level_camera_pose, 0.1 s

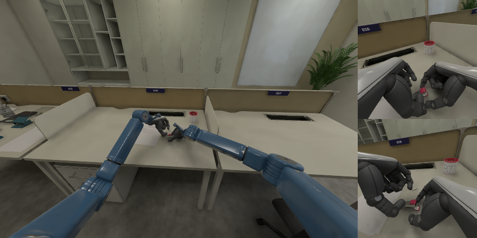R -63 635 732, -64 75 14, 21 0 98, 28, tips 22 32 177, 22 101 178, 9 61 106, -14 57 94, -30 55 85. L -88 594 744, 45 89 -8, -17 0 -99, 28, tips 24 -33 154, 24 -101 156, 9 -62 105, -14 -57 94, -30 -55 84. Camera 655, 0 53 85, 100 0 0
R484659433436575514521500598028t500500500i500500500m500500500r500500500l500500500 L478648436545589492483500401028t500500500i500500500m500500500r500500500l500500500

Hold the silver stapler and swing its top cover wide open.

Rt499500500
